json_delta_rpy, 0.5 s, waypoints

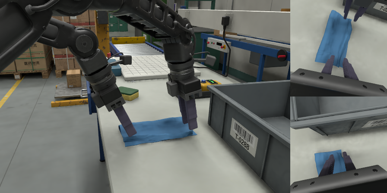R 630 -458 41, 11 -17 -98, -82 -57 1, 30. L 540 -304 42, 23 -34 -91, -83 -56 0, 30. Camera -27 -534 359, 89 29 -35, 31 -95 0

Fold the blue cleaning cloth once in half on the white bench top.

{"right": {"position": {"x": 0.8, "y": -4.7, "z": -21.2}, "rotation": {"roll": 0.0, "pitch": -0.6, "yaw": -0.5}}, "left": {"position": {"x": -2.9, "y": 3.8, "z": -20.0}, "rotation": {"roll": 0.4, "pitch": -0.3, "yaw": 0.0}}}
